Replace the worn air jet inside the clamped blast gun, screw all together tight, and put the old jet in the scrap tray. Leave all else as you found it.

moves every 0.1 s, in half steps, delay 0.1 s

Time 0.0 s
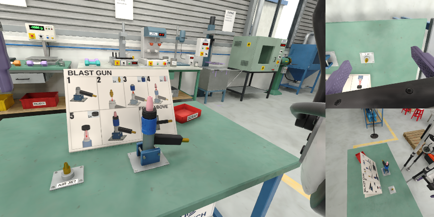C522 R437519295500600499417499444110e467484213

hold
B502497497
B506489491
B511479483
B516470476
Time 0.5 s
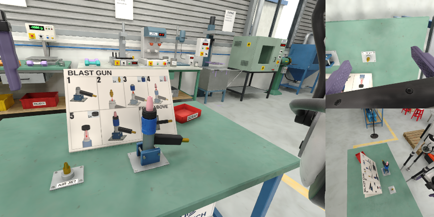C522 R439519299500600499417500445110e467484216

B518467473
B517469475
B513476481
B507487489
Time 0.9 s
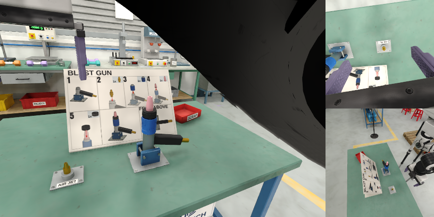C522 R453519321500600499413499451110e474484235

hold
hold
hold
hold
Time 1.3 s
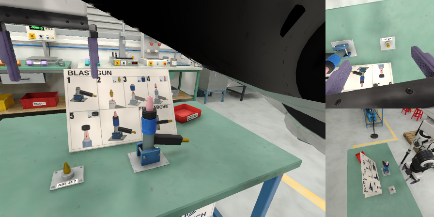C522 R455519324500600499412499452110e476484240

hold
hold
R502500501
R515504516500502500500
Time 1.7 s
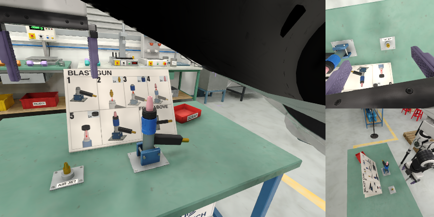C522 R455519324500600499412499452110e476484240

R531508532503506499500
R549512554503512499500
R563516568500514500500
R572518576500514500500
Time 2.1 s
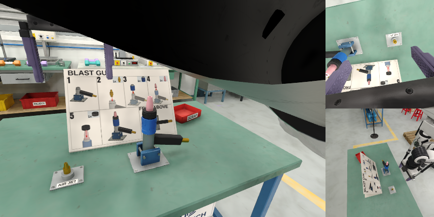C522 R462520331500600500410500456110e474485243

R573518579500514500500e476486564
R574518577500516500500e477486571
R576518578500516500500e479486576
R574518577501514498500e481492582
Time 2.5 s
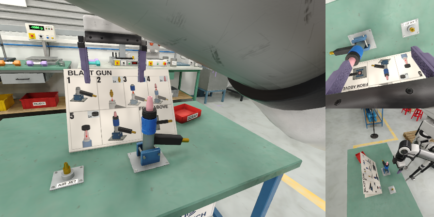C522 R477524347500600499406499466110e469482257

R569518573501514498500e485492579
R555514557501512498500
R538510540502508501500
R519504520
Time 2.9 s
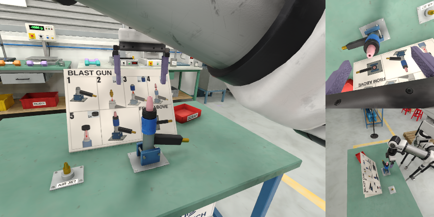C522 R489527360500600499403500474110e466480272

hold
hold
hold
R504520502500512500460
R509542504500522500460
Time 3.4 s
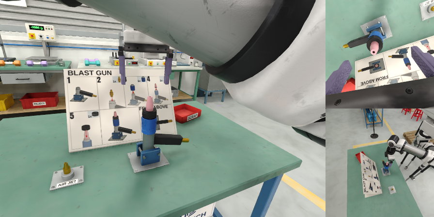C522 R491528361500600500403500475110e466480275

R513562506498530499460
R513570506500534500500
R512576503500536500500
R510576502500536500500
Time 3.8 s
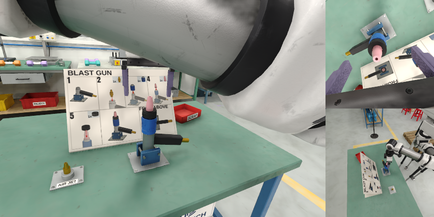C522 R493538362500600499400500493110e464487278

R506570501500534500500
R502564501502528501500
R500550500500516500473
R500536500500506500500
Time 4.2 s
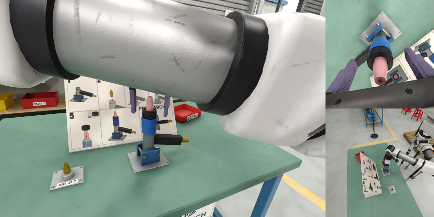C522 R494553363500600500401500517080e461496279

R500518500
hold
hold
R500500500500500500460
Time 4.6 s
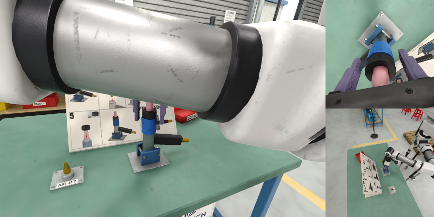C522 R494558363500600500402500519068e461498279

R500500500500500500460
R500500500500500500460
R502500501500500500490
R502500501500500500490
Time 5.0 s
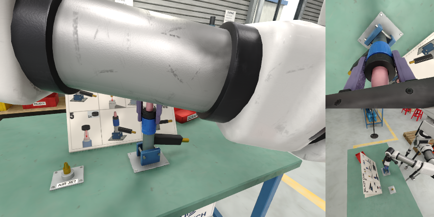C522 R494558363500600500402500519045e461498279

R500500500500500500490
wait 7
R500498500500454500500
R500498500500408500500
R500496500498382499500e505468498
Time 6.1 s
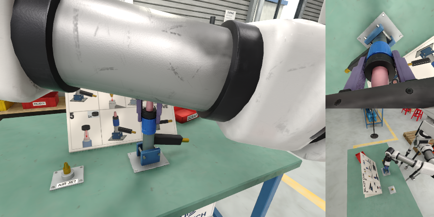C522 R494558363500600500400500501045e461498279

R500496500499380497500
R499494502499380497500
R497494501501380498500
R497492501501380498500
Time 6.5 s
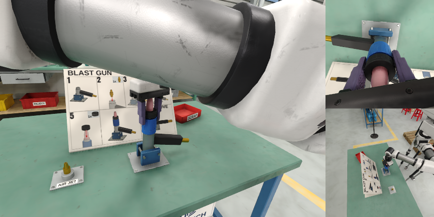C522 R494557363500600500431500427045e462492279

R496492500500380500500
R496490498500380500500
R496490498500380500500
R496490498500380500500e504482495
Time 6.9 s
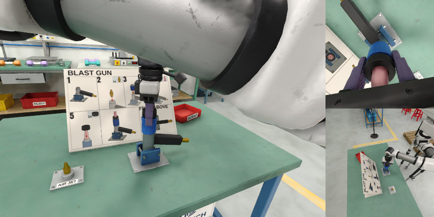C522 R494557363500600500507500400045e464486279

R495490496498380499500e502494496
R495490496498380499500e504488497
R495490496498380499500e502494496
R496492494498380499500e500500496
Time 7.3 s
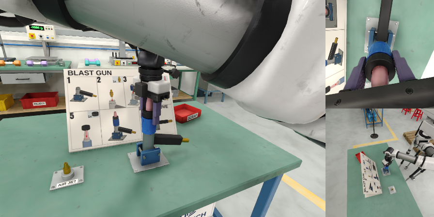C522 R494557364500600500578500437045e464484279

R496492494498380499500e504492497
R498492495498380499500e500498496
R499492493498380499500e499502497
R499492493499382497500e504492497
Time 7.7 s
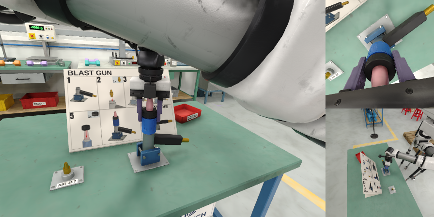C522 R494557364500600501599500515045e465483279

R501492494497382496500e498504495
R501492494497380496500e499504497
R501492494499380497500e504492497
R503492495499380497500e500502496
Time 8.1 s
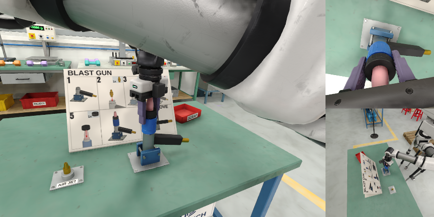C522 R493557363500600500556500583045e464484279

R503492495499380497500e498504495
R502492496499380497500e504488497
R502492496499382497500e502494496
R504492497499382497500e499504497
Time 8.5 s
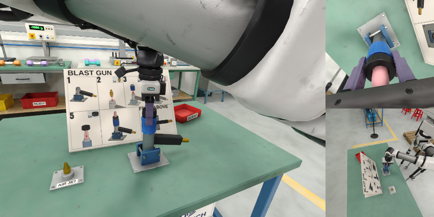C522 R493557363500600500477500597045e465483279

R503492499499388497500e501496498
R503492499499426497500
hold
R503492499500494500500
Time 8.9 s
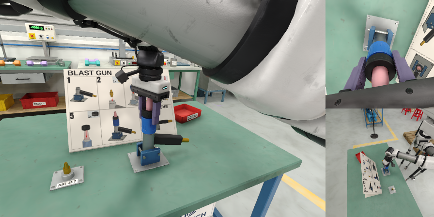C522 R494557363500600500425500566045e465482279

hold
hold
hold
R500492500500500500513
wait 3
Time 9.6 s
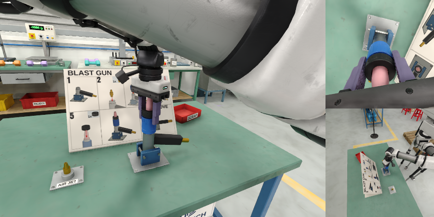C522 R494557363500600500424500565045e465482279

hold
hold
R501502498500526500500
R501502498500570500500
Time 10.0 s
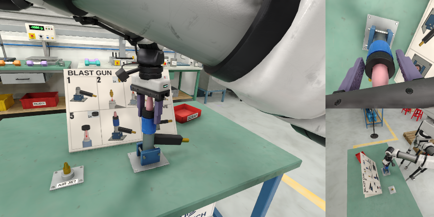C522 R494556363500600500424500565058e465482279

R503502499500606500500
R500504500500618500500e488540501
R499504502500620500500
R500504500502620501500
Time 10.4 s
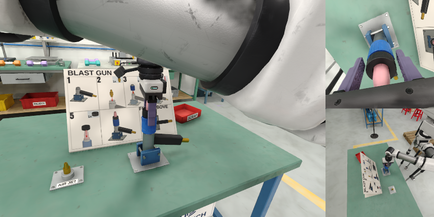C522 R494556363500600500485500599058e464487279

R500502500502620501500
R500502500502620501500
R500502500501622503500e495528502
R500502500501622503500
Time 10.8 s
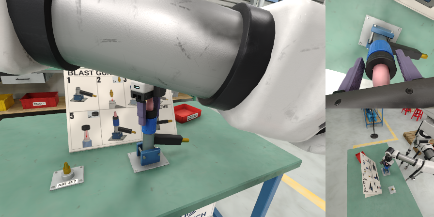C522 R494557363501600500563500578058e462493278

R500500500500620500500
R500500500500620500500
R500500500500620500500e496526500
R500500500502620501500
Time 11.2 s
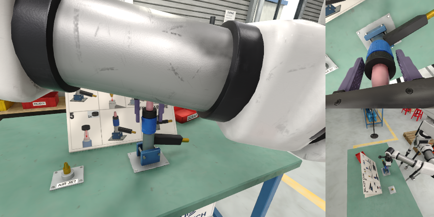C522 R494557363500600500600500505058e461498279

R500500500502620501500
R500500500502620501500
R500500500500620500500
R500500500500620500500
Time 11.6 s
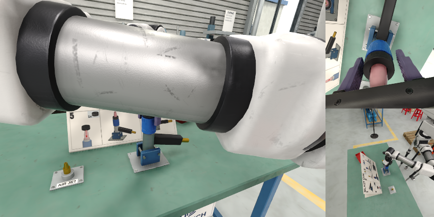C522 R494557363500600500571500430058e461502279

R500500500501622503500e497522501
R500500500502622501500
R500500500502620501500
R500500500500620500500
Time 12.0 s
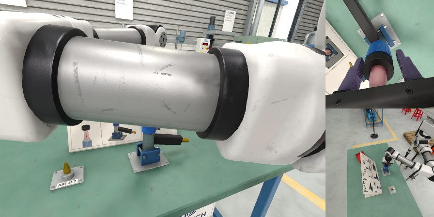C522 R494557363501600500495500400058e460506279

R500500500500596500500
R502500501500552500500
hold
hold
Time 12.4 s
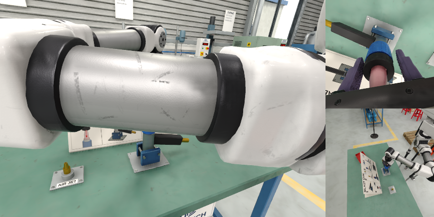C522 R494557363501600500444500417058e460508280

R498500499500498500460
R498500499500500500460
R500500500500500500460
R500500500500500500460
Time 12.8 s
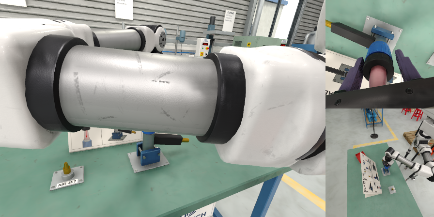C522 R494557363501600500444500417049e460508280

R499500497499500502460
R499500497499500502490
R499500497500474500490
R499498497498430499490
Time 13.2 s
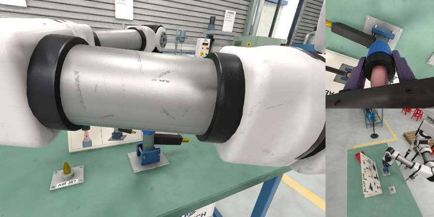C522 R494557363500600500445500417045e460508280

R499498497498394499500e500490496
R499496497498380499500
R499494497498378499500
R499494497498378499500
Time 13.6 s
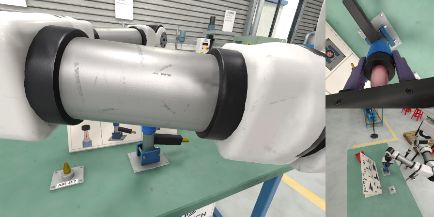C522 R494557363500600500512500401045e460506280

R499492497498378499500
R498492495498378499500
R498492495499376497500
R500492496499376497500
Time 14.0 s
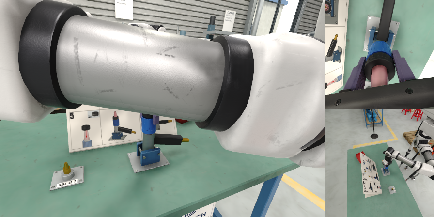C522 R494557363500600501581501442045e461502279

R500492496497378496500e503480499
R500492496496378498500e503476499
R500492496496378498500e503476499
R500492496497378496500
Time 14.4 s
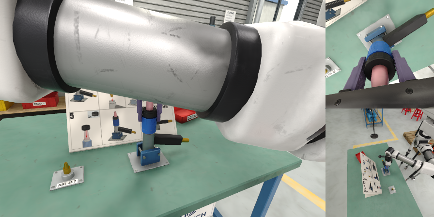C522 R494557363500600501598500521045e461498279

R500492496499378497500
R500492496499376497500
R500492496499376497500
R500492496499378497500
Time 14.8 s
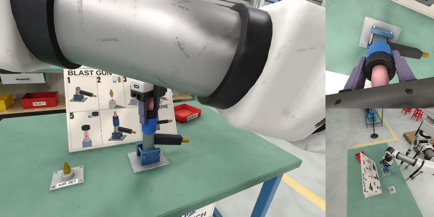C522 R494557363500600500550500587045e462492279

R502492496499378497500
R502492496499378497500
R501492498499378497500
R501492498499378497500e511468501
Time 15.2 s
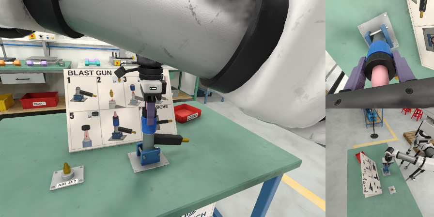C522 R494557363500600500469500595045e464486279

R499492497498402499500e509474500
R499492497498446499500
hold
hold
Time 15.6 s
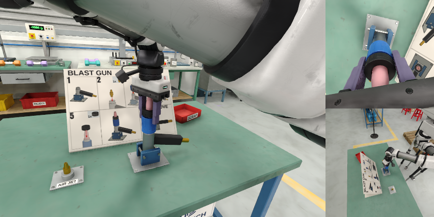C522 R494557363500600500424500565045e465481279

hold
R501492498500500500513
hold
hold
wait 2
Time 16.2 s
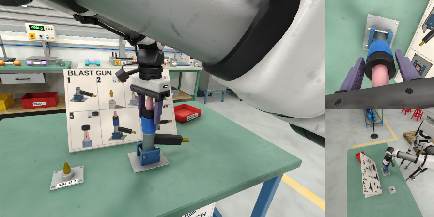C522 R494556363500600500424500565058e466481279

hold
R500500500500526500500
R500500500500570500500
R500502500500604500500
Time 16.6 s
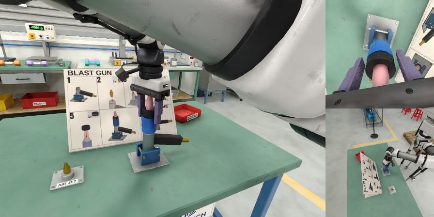C522 R494556363500600500428500569058e465481279

R500504500500618500500
R500504500502620501500
R500502500502620501500e489538499
R500502500501620503500
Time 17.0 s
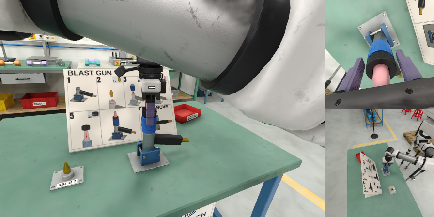C522 R494556363501600500495500600058e463487278

R500502500501622503500
R500502500502622501500
R500502500500620500500
R500502500500620500500e495530502
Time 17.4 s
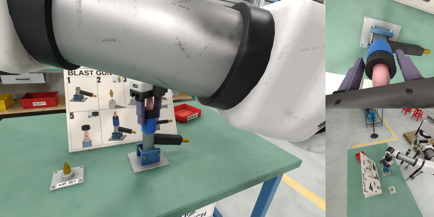C522 R494557363500600500571500570058e462493278

R500500500502620501500
R500500500502620501500
R500500500501620503500
R502500501499620502500
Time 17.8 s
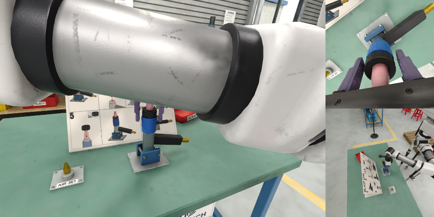C522 R494557363500600500600500495058e461499278

R500500500500620500500
R500500500500620500500e496530503
R500500500502620501500
R500500500502622501500
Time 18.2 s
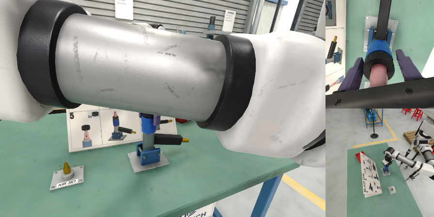C522 R494557363500600500563500423058e460503279

R500500500500622500500
R500500500500620500500
R500500500502620501500
R500500500502596501500
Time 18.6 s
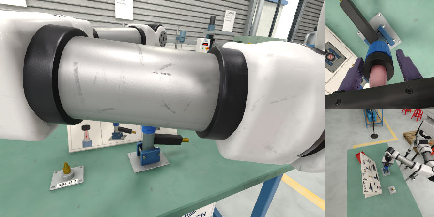C522 R494557363501600500485500401058e460507280

R501500498500552500500
hold
hold
R500500500500498500460
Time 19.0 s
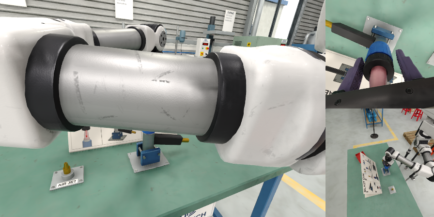C522 R494557363501600500444500417058e460508280

R500500500500500500460
R500500500500500500460
hold
R500500500500500500460
